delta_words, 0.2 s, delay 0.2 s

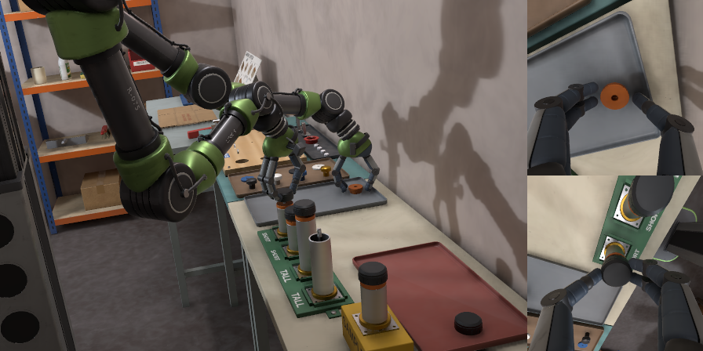R -2 481 1257, -2 100 -3, -79 -4 -61, 34, tips 0 -25 144, 12 26 146, -12 26 146. L 194 575 1491, -2 100 1, 96 2 -27, 48, tips 0 33 146, 12 -32 146, -12 -32 146. Base. Camera 1439, -3 33 94, 99 10 0

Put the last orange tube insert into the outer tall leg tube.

R right 1 down 9 tipaway 0 close 15t500520493i500481494m500481494 L right 0 open 1t500500500i500500500m500500500 B500500500
